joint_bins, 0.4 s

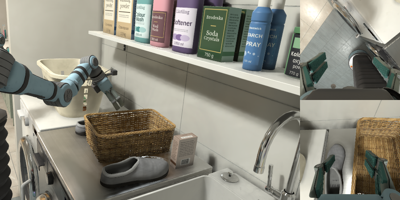R joints 57 6 58 -17 -86 -141, 628 -345 172, 44 -38 -81, -71 -71 -6, 83. L joints 68 0 46 0 -114 0, 552 211 178, 0 0 -100, 0 -100 0, 120. Torso joints 400. Camera -548 -740 580, 94 18 -30, 21 -97 8

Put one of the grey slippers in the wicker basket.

138 100 106 115 125 148 224 127 128 130 128 127 128 255 128
